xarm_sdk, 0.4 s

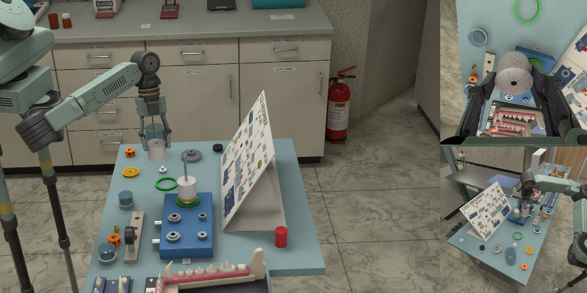R 642 -69 213, 13 -22 -97, 85 53 -1, 55. Base. Camera 1231 -1505 1090, -23 83 -50, 97 24 -3
arm.set_servo_cartesian([641.7, -68.6, 213.4, -179.6, 14.5, 122.2])
arm.set_gripper_position(393)
base.move(0.0, 0.0, 0.0)

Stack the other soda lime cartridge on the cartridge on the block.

arm.set_servo_cartesian([721.5, -99.9, 281.0, -179.6, 14.9, 130.4])
arm.set_gripper_position(367)
base.move(-0.1, -0.2, 0.0)
